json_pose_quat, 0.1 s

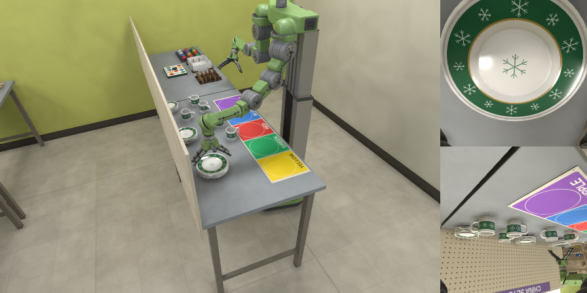R 262 -536 974, 41 53 -74, -79 62 1, 126, tips 18 -101 127, 18 102 128, -18 102 128, -18 -102 129. L 555 468 898, 0 0 -100, 98 18 0, 126, tips 18 101 127, 18 -102 129, -18 -102 129, -18 102 129. Base. Camera 631 1678 1919, -8 -79 -61, -98 16 -7
{"right": {"position": [0.262, -0.536, 0.974], "rotation": [0.322, -0.406, 0.840, 0.159], "gripper": 0.126, "thumb": [0.018, -0.101, 0.127], "index": [0.018, 0.102, 0.128], "middle": [-0.018, 0.102, 0.128], "ring": [-0.018, -0.102, 0.129]}, "left": {"position": [0.555, 0.468, 0.898], "rotation": [0.001, -0.641, -0.768, 0.002], "gripper": 0.126, "thumb": [0.018, 0.101, 0.127], "index": [0.018, -0.102, 0.129], "middle": [-0.018, -0.102, 0.129], "ring": [-0.018, 0.102, 0.129]}, "base": [0.000, 0.000, 0.000]}

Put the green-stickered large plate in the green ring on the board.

{"right": {"position": [0.262, -0.536, 0.973], "rotation": [0.321, -0.406, 0.841, 0.159], "index": [0.018, 0.102, 0.129], "middle": [-0.018, 0.102, 0.129]}, "left": {"position": [0.556, 0.467, 0.891], "rotation": [0.001, -0.651, -0.759, -0.002], "index": [0.018, -0.103, 0.129], "middle": [-0.018, -0.103, 0.129], "ring": [-0.018, 0.103, 0.129]}}
